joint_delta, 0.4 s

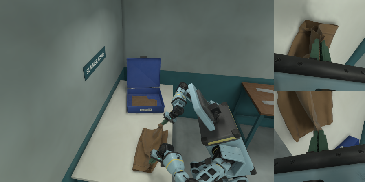R joints 144 41 -99 131 -108 84 1, 482 -147 166, 55 -1 -84, 84 2 55, 2. L joints 127 51 -96 120 -117 77 164, 554 219 97, 51 0 -86, 86 2 51, 4. Torso joints 340. Base. Camera 528 1053 1292, 14 -82 -55, -99 -17 1

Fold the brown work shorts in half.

R476502476558448505556499 L489506495513484497511497
